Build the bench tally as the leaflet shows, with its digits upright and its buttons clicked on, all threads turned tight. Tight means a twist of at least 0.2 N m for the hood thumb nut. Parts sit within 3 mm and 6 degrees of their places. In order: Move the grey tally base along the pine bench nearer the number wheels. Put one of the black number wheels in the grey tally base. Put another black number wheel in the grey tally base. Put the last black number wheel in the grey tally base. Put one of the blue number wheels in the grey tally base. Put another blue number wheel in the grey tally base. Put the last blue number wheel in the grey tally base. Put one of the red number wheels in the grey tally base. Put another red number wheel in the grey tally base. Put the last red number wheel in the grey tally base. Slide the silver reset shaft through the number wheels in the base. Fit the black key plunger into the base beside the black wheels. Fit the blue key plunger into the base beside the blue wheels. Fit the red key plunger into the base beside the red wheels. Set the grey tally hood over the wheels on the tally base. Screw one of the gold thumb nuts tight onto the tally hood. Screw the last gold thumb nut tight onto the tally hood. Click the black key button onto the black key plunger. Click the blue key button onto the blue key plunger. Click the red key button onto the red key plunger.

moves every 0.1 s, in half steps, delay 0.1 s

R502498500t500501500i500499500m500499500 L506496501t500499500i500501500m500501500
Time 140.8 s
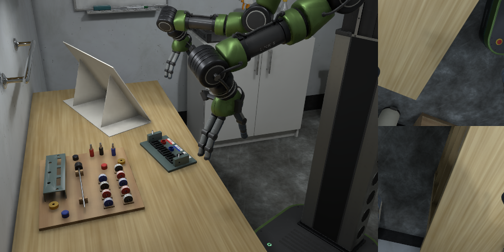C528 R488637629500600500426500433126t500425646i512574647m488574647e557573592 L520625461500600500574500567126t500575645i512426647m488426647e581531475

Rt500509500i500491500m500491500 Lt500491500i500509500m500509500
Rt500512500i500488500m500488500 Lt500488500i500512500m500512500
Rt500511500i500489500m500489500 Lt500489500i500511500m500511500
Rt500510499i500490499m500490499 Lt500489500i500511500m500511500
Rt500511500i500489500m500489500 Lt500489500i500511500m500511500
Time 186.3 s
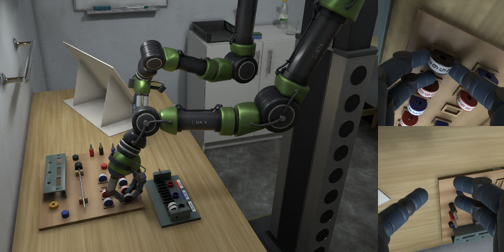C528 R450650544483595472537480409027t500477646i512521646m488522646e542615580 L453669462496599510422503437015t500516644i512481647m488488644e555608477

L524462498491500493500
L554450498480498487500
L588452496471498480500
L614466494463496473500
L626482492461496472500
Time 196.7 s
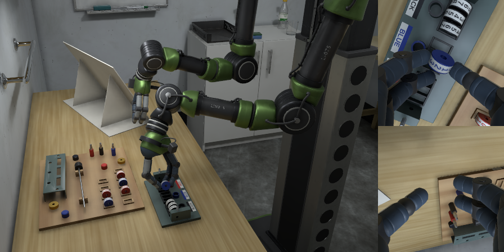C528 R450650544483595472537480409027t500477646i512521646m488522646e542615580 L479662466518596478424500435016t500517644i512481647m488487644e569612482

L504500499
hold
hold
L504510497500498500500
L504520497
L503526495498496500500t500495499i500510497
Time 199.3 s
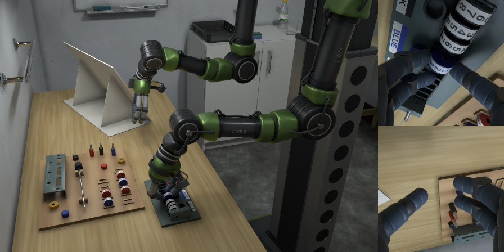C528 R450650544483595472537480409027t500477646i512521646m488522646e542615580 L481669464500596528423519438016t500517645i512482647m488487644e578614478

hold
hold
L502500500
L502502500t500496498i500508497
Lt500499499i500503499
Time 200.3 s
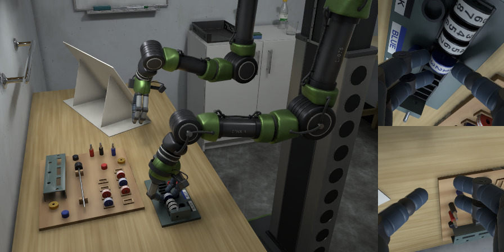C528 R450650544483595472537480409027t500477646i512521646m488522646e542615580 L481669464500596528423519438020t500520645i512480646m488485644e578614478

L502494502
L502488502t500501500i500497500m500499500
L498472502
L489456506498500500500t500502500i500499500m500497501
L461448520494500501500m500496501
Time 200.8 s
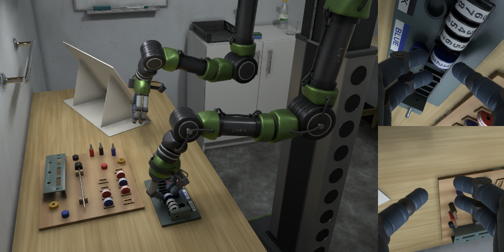C528 R450650544483595472537480409027t500477646i512521646m488522646e542615580 L480666464500596528424518438023t500521645i512478647m488484644e578614478

L431450537488502502500t500501501m500496502
L403464552485502504500t500501501m500496502
L386478560483502505500
L380490563481502505500
L382498563481502505500m500499500
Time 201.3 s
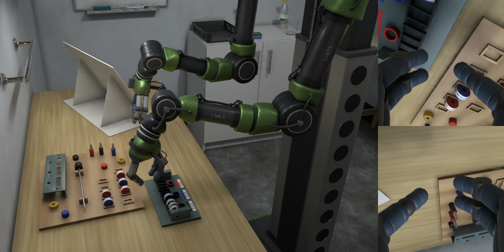C528 R450650544483595472537480409027t500477646i512521646m488522646e542615580 L462660473499598518423511438027t500523646i512478647m488479647e562611479

L399502556485502504500
L420504545486502504500
L452504528
L476502514
hold
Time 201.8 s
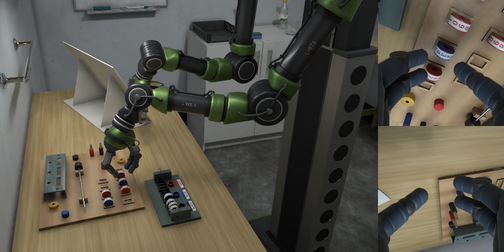C528 R450650545483595472537480409027t500477646i512521646m488522646e542615580 L446661481497599510422504438027t500523646i512478647m488478647e548605482

L500498500500500502500
L502498500
hold
L502502500
L502516500
L502534500500498500500
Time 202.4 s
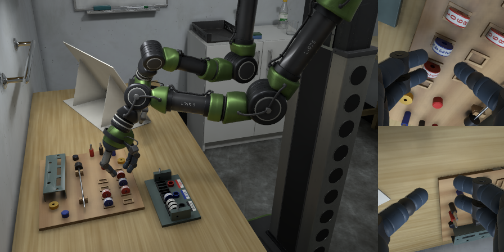C528 R450650545483595472537480409027t500477646i512521646m488522646e542615580 L446661481497599510422503438027t500523646i512478647m488478647e548605482

L502546500
L502548500t500495500i500504500m500505500
L502534500i500505500
L502518500t500494500i500505500m500505500
Lt500499500i500501500m500501500
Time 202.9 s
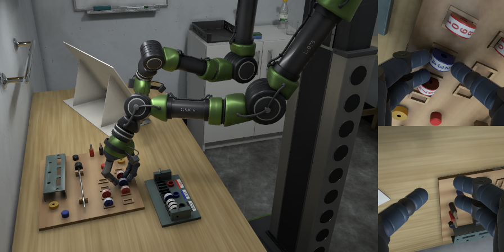C528 R450650544483595472537480409027t500477646i512521646m488522646e542615580 L446669481497599510422504437020t500518646i512481647m488483647e548605483

Lt500496498i500503499m500502499
Lt500493497i500506498m500504498
Lt500492497i500507498m500505498
hold
Li500509497m500503499
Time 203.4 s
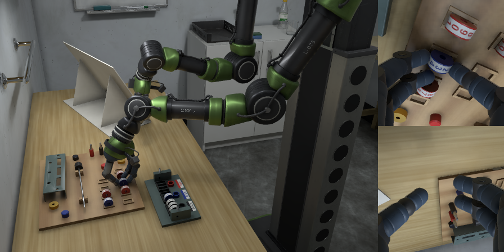C528 R450650544483595472537480409027t500477646i512521646m488522646e542615580 L446669481497599510422503437015t500516645i512480647m488488645e548605483

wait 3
L504496499
L514478496496500499500
L529458491491498493500
L564448480480498487500
L598452468471498480500
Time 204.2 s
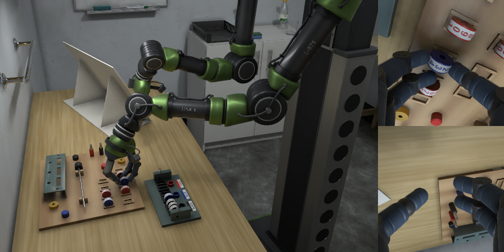C528 R450650544483595472537480409027t500477646i512521646m488522646e542615580 L449666480498600507423503437015t500516645i512481647m488489644e551606483

L625468460464498475500
L637484456461498472500
L623498460466498475500
L600504466473498480500
L565506478482498487500
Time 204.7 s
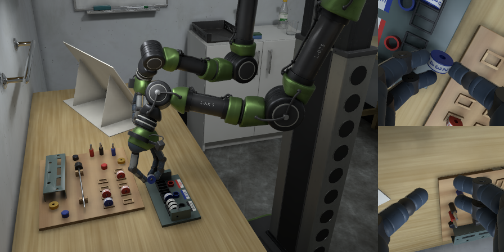C528 R450650544483595472537480409027t500477646i512521646m488522646e542615580 L472661472514598484424500435015t500516645i512481647m488489644e565611483

L538504486
hold
hold
L504500499498500498500
hold
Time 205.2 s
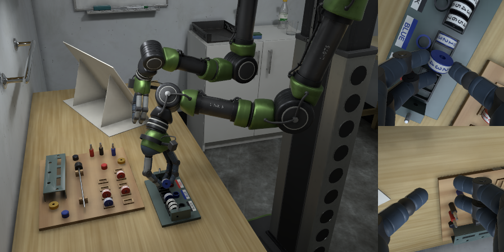C528 R450650544483595472537480409027t500477646i512521646m488522646e542615580 L479662469518596478424500435015t500516645i512481647m488489644e568612483

hold
hold
L502508500
L504518497i500510496
L503524495502500500500
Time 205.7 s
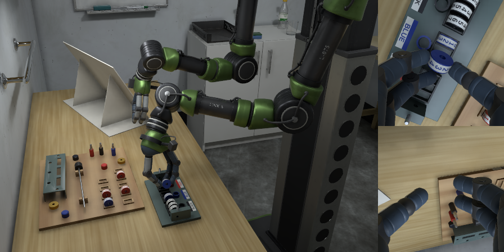C528 R450650544483595472537480409027t500477646i512521646m488522646e542615580 L479663469519596477424500435015t500516645i512481647m488489644e568612483

L503526495
L503526495
L503524495502500502500
L503516495513500506500
L504506497528500510500
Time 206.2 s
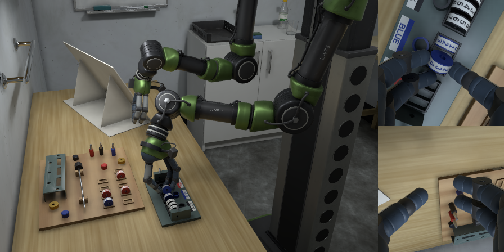C528 R450650544483595472537480409027t500477646i512521646m488522646e542615580 L479667469519596478424500435014t500516645i512481646m488489644e568612483

L503498495539500514500
L503494493545500517500
L505494491547500519500
L505496491547500519500
L504500489547500517500
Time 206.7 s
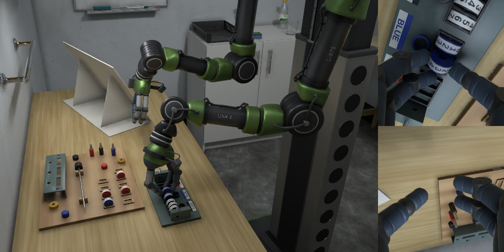C528 R450650544483595472537480409027t500477646i512521646m488522646e542615580 L479668468509599506424511436014t500516645i512481646m488489644e575613480

L505504491543500516500
L505502493530500511500
L505502495517500507500
hold
hold
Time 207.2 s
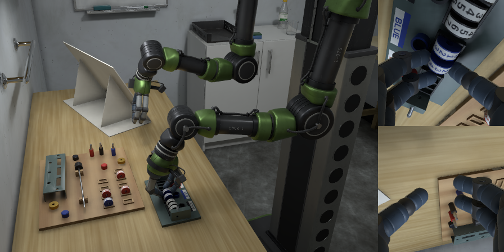C528 R450650544483595472537480409027t500477646i512521646m488522646e542615580 L480669467501596528422519440014t500516645i512481646m488489644e578614478

hold
hold
L500502502
L500504502t500496499i500508498
Lt500499500i500503499
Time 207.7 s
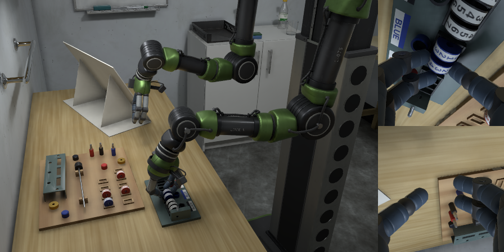C528 R450650544483595472537480409027t500477646i512521646m488522646e542615580 L480669467501596529422519440015t500516645i512481646m488489644e578614478

L502504500t500501500i500499500m500499500
Lt500502500i500498500m500498500
Li500498500m500497500
hold
hold
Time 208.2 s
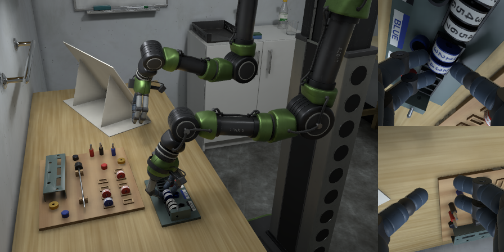C528 R450650544483595472537480409027t500477646i512521646m488522646e542615580 L480669467501596529422519440019t500519645i512479646m488487644e578614478

Li500499501
L502500502
L502496502
L502490502t500501500i500497501m500499500
L498472500
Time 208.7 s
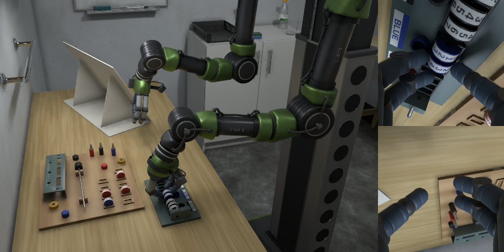C528 R450650544483595472537480409027t500477646i512521646m488522646e542615580 L480669467501596529422519440020t500519645i512478646m488486644e578614478

L485456496498500500500t500502500i500500501m500496501
L454448489494500501500t500503500i500502500m500495502
L418450480488500504500m500495502
L389464475485500504500m500496501
L370478472481500505500
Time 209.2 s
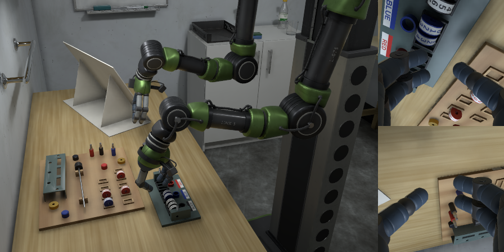C528 R450650544483595472537480409027t500477646i512521646m488522646e542615580 L469661464500597524422515439026t500522645i512478647m488480646e568612477

L364490471481500505500
L366496470481500505500
L385502474483500505500
L408504480486500504500
L444504489490500504500
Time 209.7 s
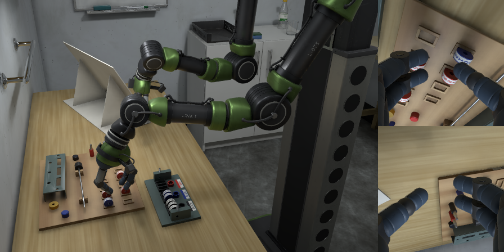C528 R450650544483595472537480409027t500477646i512521646m488522646e542615580 L445660459498599513422506438027t500522645i512478647m488479646e548605475

L471502494
L491500497
hold
hold
L502516500
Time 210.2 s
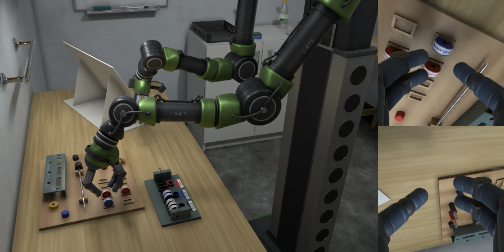C528 R450650544483595472537480409027t500477646i512521646m488522646e542615580 L440661458497599510422503438027t500522645i512478647m488479646e541601474

L502534500500498500500
L502548500
L502548500
L502534500
L502518500
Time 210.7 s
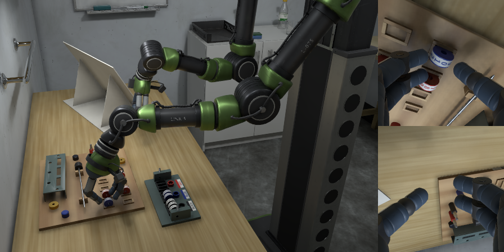C528 R450650544483595472537480409027t500477646i512521646m488522646e542615580 L440668458497599510422504437027t500522645i512478647m488479646e541601474

hold
Lt500497500i500505500m500503500
Lt500496500m500504500
Li500505500m500504500
Li500501500m500504501
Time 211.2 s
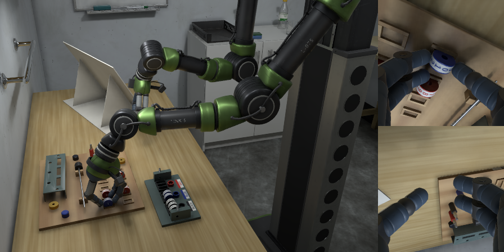C528 R450650544483595472537480409027t500477646i512521646m488522646e542615580 L440669457497599510422504437021t500520645i512481647m488482646e540601474

Li500503499m500501500
Lt500495498i500506498m500502499
Lt500493497i500508497m500504498
hold
Lt500493498i500509497m500503499
hold
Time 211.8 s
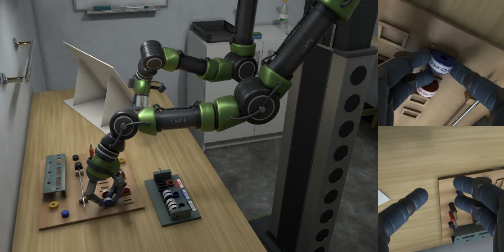C528 R450650544483595472537480409027t500477646i512521646m488522646e542615580 L440670457497599510422504437016t500517644i512482647m488487645e540601474

hold
hold
L504496501
L511480504498500498500
L524464510493498497500
L552452522487498492500
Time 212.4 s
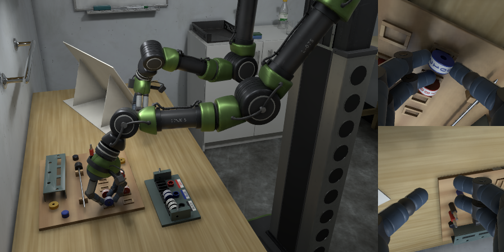C528 R450650544483595472537480409027t500477646i512521646m488522646e542615580 L441667458497600509422503437016t500517644i512482647m488488645e542601475

L583450536480498487500
L609462548473498482500
L622476554470498478500
L628492555468498477500
L626500553468498477500
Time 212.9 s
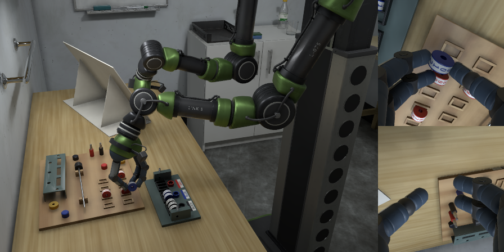C528 R450650545483595472537480409027t500477646i512521646m488522646e542615580 L461661466508599491423501436016t500517644i512482647m488488645e556609481

L608506546473498480500
L584508535479498485500
L556506524488500490500
L532504513
L517502505497500496500
